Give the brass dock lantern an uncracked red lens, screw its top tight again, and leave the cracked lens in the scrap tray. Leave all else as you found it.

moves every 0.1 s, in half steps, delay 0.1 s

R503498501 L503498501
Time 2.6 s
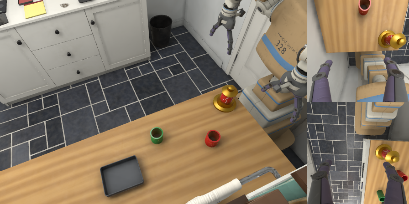C556 R573657434500600500538500407127t500426646i500574647e596582486 L607657347500600500462500593126t500575646i500426647e660582325

B500497500
B500490501
B501481503
B502471504
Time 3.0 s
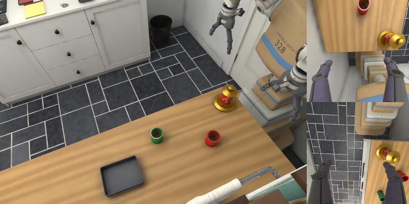C556 R572657436500600501538500407127t500426646i500574647e595582488 L607657348500600500462500593126t500575646i500426647e660582327

B502462505
B502454506
B502447507
B503440507
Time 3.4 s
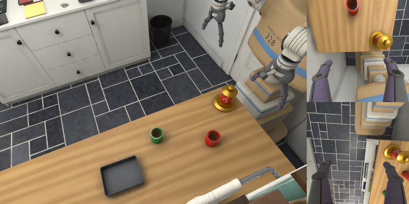C556 R564657450500600500539500408127t500426646i500574647e588582501 L601657363500600500461500592126t500575646i500426647e654582341

B503437507
B503433508
B503430509
B503430509
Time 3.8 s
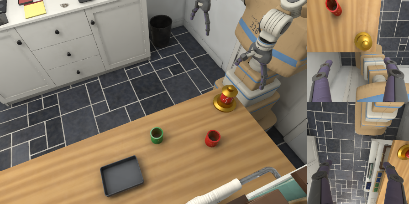C556 R552657473500600500541500409127t500426646i500574647e575582523 L590657387500600500459500591126t500575646i500426647e645582364

B504431509
B504432508
B503435508
B502442507
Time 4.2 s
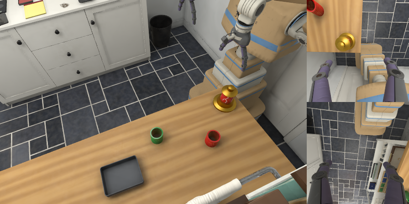C556 R538657497500600500544500410127t500426646i500574647e559582547 L578657411500600500456500590126t500575646i500426647e634582391

B502448507
B502454506
B502462505
B502471503
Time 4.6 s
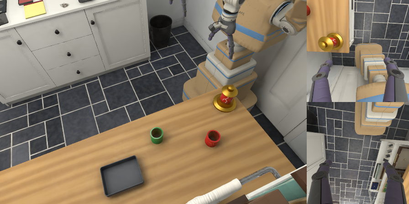C556 R528657514500600500545500411127t500426646i500574647e548582565 L570657429500600500454500589126t500575646i500426647e625582410

B501481502
hold
B501497503
B503497509
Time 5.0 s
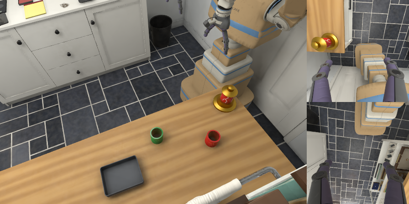C556 R524657519500600500546500411127t500426646i500574647e543582572 L567657434500600500454500589126t500575646i500426647e622582418

B506494516
B508491523
B511487530
B513485536
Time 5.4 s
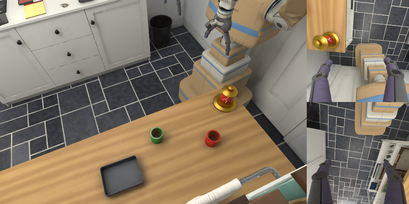C556 R521657514500600500551500414127t500426646i500574647e537582570 L568657432500600500449500586126t500575646i500426647e623582419

B516483543
B519480550
B521478555
B523476561
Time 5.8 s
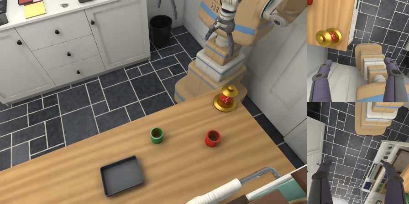C556 R512657503500600500562500421127t500426646i500574647e522582561 L570657429500600500438500579126t500575646i500426647e626582422

B525474565
B527471571
B528470574
B530469578
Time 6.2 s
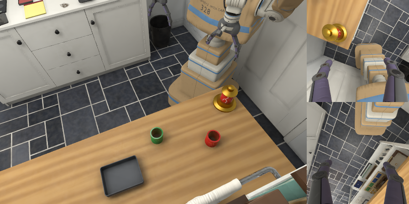C556 R502657486500600500576500435127t500426646i500574647e501582545 L573657424500600500424500565126t500575646i500426647e629582428

B531468580
B532467584
B533467584
B534466586
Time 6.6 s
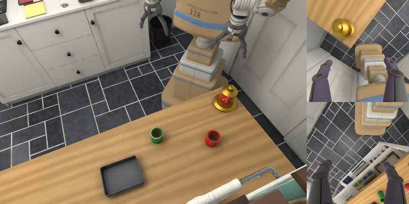C556 R495657462500600500590500455127t500426646i500574647e480582520 L579657419500600500410500544126t500575646i500426647e632582437

B533467586
B533466586
B532467583
B532467583
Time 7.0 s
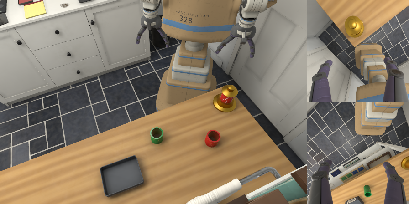C556 R493657436500600500598500479127t500426646i500574647e465582488 L586657415500600500402500521126t500575646i500426647e633582446

B532468583
B530470578
B529470576
B528471572
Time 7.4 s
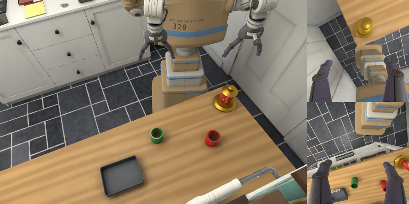C556 R499657411500600500600500503127t500426646i500574647e458582455 L593657414500600500400500496126t500575646i500426647e632582455

B526472568
B523475561
B522477557
B520479552
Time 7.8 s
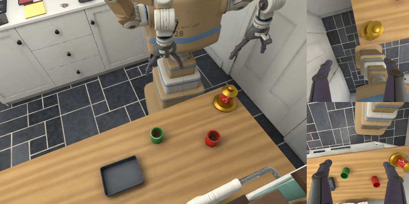C556 R507657393500600500597500523127t500426646i500574647e459582427 L599657414500600500403500477126t500575646i500426647e629582462

B517482546
B514484539
B512486533
B510489526
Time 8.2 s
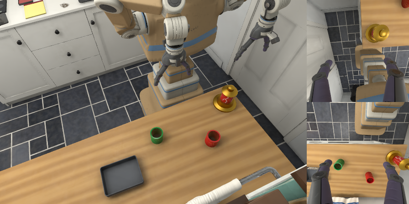C556 R514657381500600500594500535127t500426646i500574647e463582408 L603657414500600500407500464126t500575646i500426647e626582466

B507493518
B504496511
hold
hold
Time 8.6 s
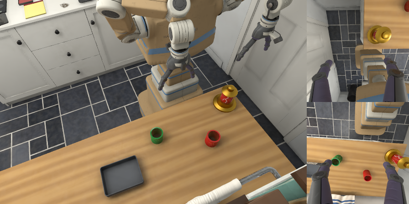C556 R518657377500600500592500540127t500426646i500574647e465582400 L605657415500600500408500460126t500575646i500426647e625582468

hold
hold
R501500502499498498500t500501500i500499500 L498498501500502500500t500499500i500501500
R515514508495492494500t500512500i500488500 L493502495500508500500t500488500i500512500
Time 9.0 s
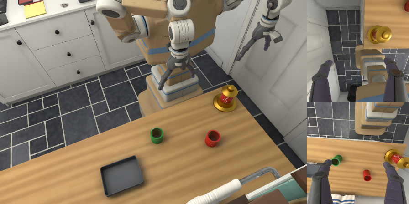C556 R518657378500600500592500540127t500426646i500574647e465582400 L605657415500600500408500460126t500575646i500426647e625582468

R530530517488484488500 L484508485500516500500
R548548521482474480500t500511499i500489499 L475516476500526500500t500489500i500511500
R561560526477466475500t500507499i500497499 L467520469500534500500t500493500i500511500
R568566530475462472500t500505500i500496500 L464522462500538500500t500494500i500511500
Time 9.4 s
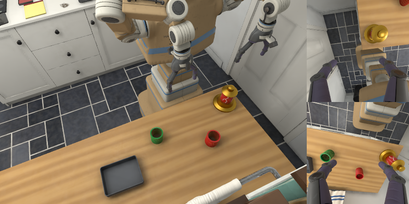C556 R526665381511599491585496553105t500439646i500560647e464584396 L601660411500600500404500474106t500561646i500439647e622582464

R570568531475460470500t500498501i500493501 L460524459500538500500t500495500i500511500
R571570532476460469500t500510503i500474501e531534467 L460524459498538501500t500494500i500511500
R571570532476460469500t500501500i500496500 L459524460498538501500t500493500i500511500
R568568531475462470500t500515500i500481499 L460524459498538501500t500492500i500511500
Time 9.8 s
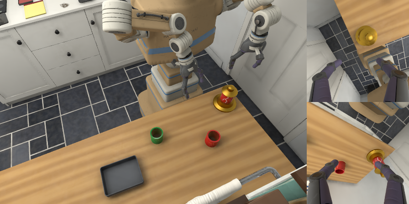C556 R541680386535592481565492576085t500445648i500546648e468591390 L593665401500600501400500502085t500554647i500453647e614585456

R568568530475462470500t500496498i500512499 L460526459498538501500t500492500i500511500
R568570530475462472500 L465522464498538501500t500492500i500511500
R564566527476464474500e544594457 L469518468498536501500t500492500i500505500
R550550520481470478500e523586465 L476512478498530501500t500493500i500504500
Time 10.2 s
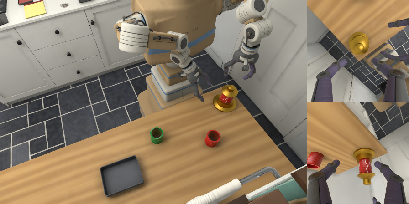C556 R556695393558579479540495592093t500444646i500553647e480604382 L585671393500600501404500530062t500544647i500465647e605589448

R536536514485480483500 L484508485498522501500t500490500
R517518507491490491500 L493502495498512501500t500493499i500515497
L498500501t500496500i500501500
R501498502 Lt500498500
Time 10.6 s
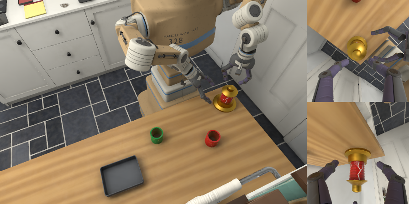C556 R563701395568571480528500596097t500443646i500556647e484617376 L582673389500600500410500543044t500534646i500473646e600591445

Li500494501
hold
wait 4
R500496504 L500496504
R500494504
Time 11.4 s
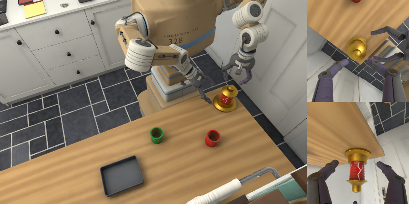C556 R563701395568571480528500596097t500443646i500556647e483618376 L582673389500600500410500543048t500533646i500468647e601591445

L500496504
hold
hold
R517508498t500503500i500499500 L501514502499518498500t500498500i500502500
R532520493i500498500 L503532501499536498500t500499500
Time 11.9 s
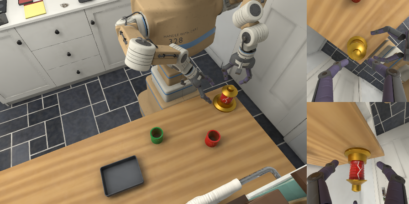C556 R563701395568571480528500596097t500443646i500556647e484618376 L582673390500600500410500544048t500533646i500468647e601591445

R548530488500498500500t500502500 L504542500500540500500t500495499i500508499
R553530486i500501500 L503540501500532500500t500499500i500501500
R551522486t500507501i500490501 L501536502500518500500
R546516489t500501500i500498500 L499532503
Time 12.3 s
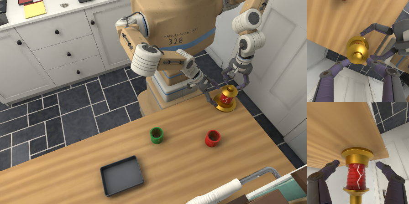C556 R574708392568571481527500596094t500445646i500555647e490626376 L583681389501600500424500565041t500529646i500473647e601594443

R540510490t500509500i500485500 L502518504
R532506493t500501499i500498499 Lt500494500i500506500
R519500498t500508500i500490500 L499498503t500487500i500512500
Rt500498500i500497499 Lt500487500i500512500
